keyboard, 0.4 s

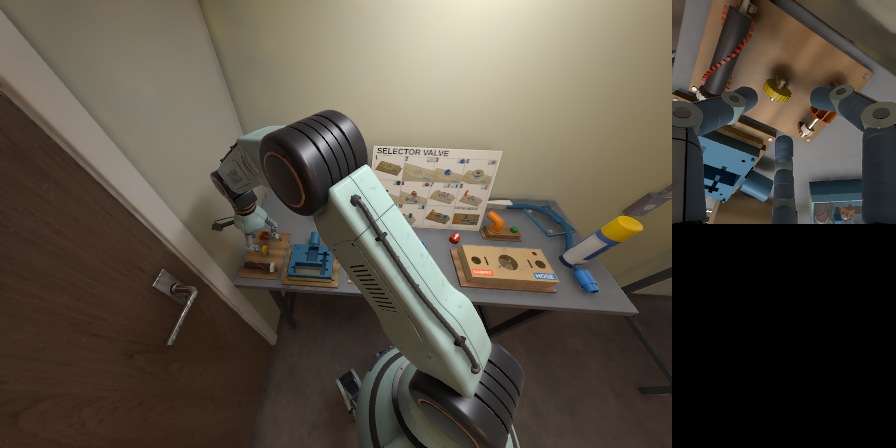R -251 606 422, -1 100 0, 7 0 100, 50, tips 0 -33 147, 29 17 147, -29 17 147. Base. Camera 690, 0 78 63, 100 0 0

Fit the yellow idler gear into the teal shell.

> d3 f25 w4
